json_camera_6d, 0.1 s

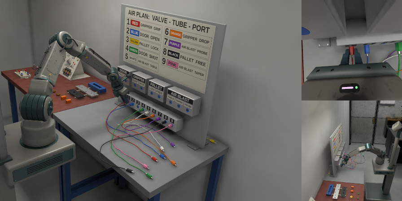R -160 3 1830, 28 69 67, 67 35 -65, 15. Base. Camera 1686, 8 -91 -40
{"arm": {"position": [-0.160, 0.003, 1.830], "rotation": [0.681, -0.633, 0.367, 0.675, 0.349, -0.650], "gripper": 0.015}, "base": [0.000, 0.000, 0.000]}

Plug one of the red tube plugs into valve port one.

{"arm": {"position": [-0.160, 0.004, 1.829], "rotation": [0.681, -0.639, 0.359, 0.672, 0.348, -0.654], "gripper": 0.000}, "base": [0.000, 0.000, 0.000]}
